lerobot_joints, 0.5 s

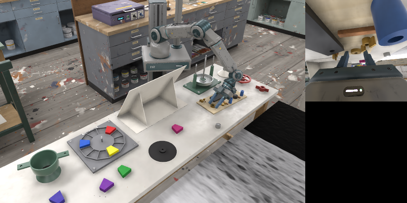R joints -35 65 14 76 -62 72 -38, 584 280 25, 35 -63 -70, 88 48 1, 46. Torso joints 543. Base. Camera 1821 -207 952, -81 7 -58, 9 100 0
{"j1.pos": -35.2, "j2.pos": 64.9, "j3.pos": 13.6, "j4.pos": 76.0, "j5.pos": -61.6, "j6.pos": 71.7, "j7.pos": -37.9, "grip.pos": 42, "t1.pos": 542.9, "forward.pos": 0.0, "left.pos": 0.0, "turn_left.pos": 0.0}

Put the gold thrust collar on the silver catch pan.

{"j1.pos": -35.2, "j2.pos": 64.8, "j3.pos": 13.6, "j4.pos": 76.3, "j5.pos": -61.8, "j6.pos": 71.4, "j7.pos": -38.0, "grip.pos": 17, "t1.pos": 542.9, "forward.pos": 0.0, "left.pos": 0.0, "turn_left.pos": 0.0}
